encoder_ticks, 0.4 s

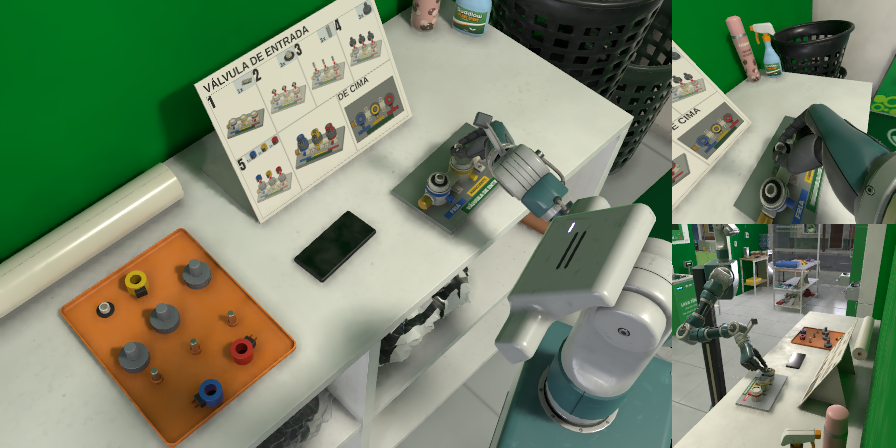R joints -34 30 49 118 13 -62 99, 324 -605 1016, 69 -12 -71, -18 -98 -1, 6, tips 15 31 125, 16 60 126, 7 44 69, -10 41 61, -21 40 55. Torso joints 812. Base. Camera 147 392 2127, 23 -54 -81, -91 -41 1
1666,2391,2600,3390,2190,1341,3176,6,15,31,125,16,60,126,7,44,69,-10,41,61,-21,40,55,812,0,0,2048

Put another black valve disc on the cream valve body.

1674,2371,2597,3350,2171,1378,3173,0,16,37,124,16,55,125,7,44,69,-10,41,61,-21,40,55,812,0,0,2048
